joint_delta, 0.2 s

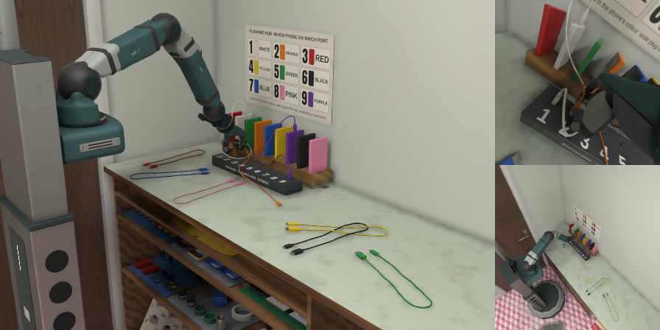R joints -15 64 85 -11 17, 698 191 56, 5 19 -98, 100 2 5, 5, tips 18 33 107, 18 59 108, 6 45 62. Torso joints 741. Base. Camera -550 -1573 732, 56 76 -32, 80 -60 -1

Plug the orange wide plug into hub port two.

R502508493501498495t501517491i503484491m500500500 B500500500
